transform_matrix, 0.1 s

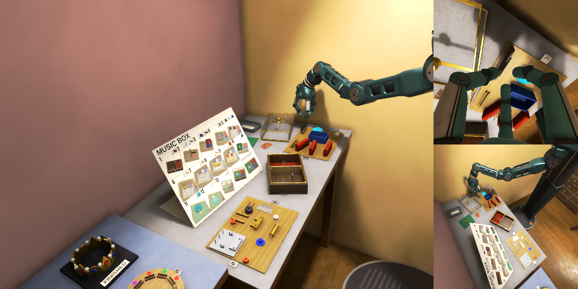R 645 -263 91, 0 -1 -100, -99 -17 0, 26, tips 0 -21 152, 19 11 153, -18 10 152. Base. Camera -16 1024 734, 63 -61 -48, -73 -67 -10
matrix: 0.166 -0.986 -0.001 0.645 -0.986 -0.166 -0.006 -0.263 0.006 0.002 -1.000 0.091; gripper: 0.026; thumb: 0.000 -0.021 0.152; index: 0.019 0.011 0.153; middle: -0.018 0.010 0.152
base: 0.000 0.000 0.000

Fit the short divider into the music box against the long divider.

matrix: 0.166 -0.986 0.000 0.645 -0.986 -0.166 -0.006 -0.263 0.006 0.002 -1.000 0.080; thumb: 0.000 -0.022 0.152; index: 0.018 0.011 0.153; middle: -0.018 0.011 0.152
